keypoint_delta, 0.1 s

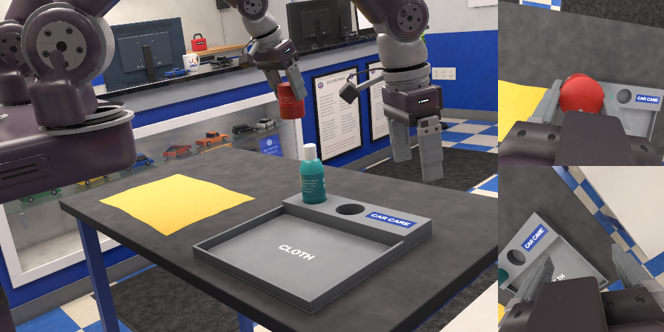R 233 257 762, 9 100 2, 14 1 -99, 94. L 72 187 1155, 28 94 22, 61 0 -79, 58. Base. Camera 451, -4 29 96, 99 12 0

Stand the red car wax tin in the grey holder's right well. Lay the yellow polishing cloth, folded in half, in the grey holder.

R501504495504500495500500503 L524499453493501501510501490 B500500500
